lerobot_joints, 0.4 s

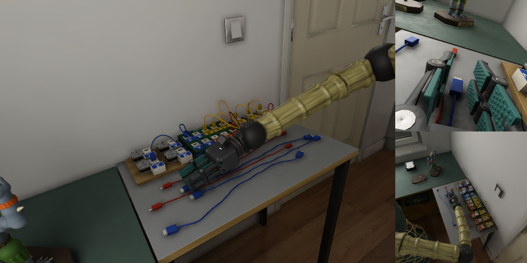R joints 73 37 78 108 -8 -9 75, 657 149 757, 9 97 -25, 100 -9 0, 31. Torso joints 545. Base. Camera 182 390 1174, 76 -46 -46, -56 -82 -11
{"j1.pos": 73.5, "j2.pos": 37.1, "j3.pos": 77.8, "j4.pos": 108.0, "j5.pos": -8.0, "j6.pos": -9.2, "j7.pos": 75.3, "grip.pos": 28, "t1.pos": 545.4, "forward.pos": 0.0, "left.pos": 0.0, "turn_left.pos": 0.0}

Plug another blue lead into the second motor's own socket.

{"j1.pos": 73.4, "j2.pos": 37.1, "j3.pos": 77.9, "j4.pos": 108.0, "j5.pos": -8.0, "j6.pos": -9.2, "j7.pos": 75.3, "grip.pos": 13, "t1.pos": 545.4, "forward.pos": 0.0, "left.pos": 0.0, "turn_left.pos": 0.0}
